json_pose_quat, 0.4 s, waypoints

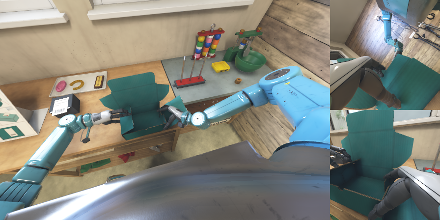R 393 -84 55, 7 69 -72, 99 1 12, 96, tips 15 -9 124, 27 101 126, 0 106 124. L 437 119 92, 19 -71 -67, 10 70 -71, 83, tips 15 6 125, 21 -102 126, 4 -82 125. Base. Head -15 57. Camera 102 -19 609, 52 -14 -84, -27 -96 0
{"right": {"position": [0.393, -0.084, 0.055], "rotation": [0.225, -0.636, -0.676, -0.298], "gripper": 0.096, "thumb": [0.015, -0.009, 0.124], "index": [0.027, 0.101, 0.126], "middle": [0.000, 0.106, 0.124]}, "left": {"position": [0.437, 0.119, 0.092], "rotation": [0.108, 0.011, 0.915, -0.389], "gripper": 0.083, "thumb": [0.015, 0.006, 0.125], "index": [0.021, -0.102, 0.126], "middle": [0.004, -0.082, 0.125]}, "base": [0.000, 0.000, 0.000], "head": [-0.270, 0.998]}

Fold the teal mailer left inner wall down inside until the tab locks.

{"right": {"position": [0.392, -0.082, 0.051], "rotation": [0.234, -0.636, -0.675, -0.291], "gripper": 0.094, "thumb": [0.015, -0.008, 0.124], "index": [0.021, 0.100, 0.126], "middle": [0.004, 0.102, 0.125]}, "left": {"position": [0.440, 0.115, 0.072], "rotation": [0.131, -0.002, 0.977, -0.170], "gripper": 0.081, "thumb": [0.015, 0.007, 0.125], "index": [0.021, -0.104, 0.125], "middle": [0.004, -0.075, 0.125]}}
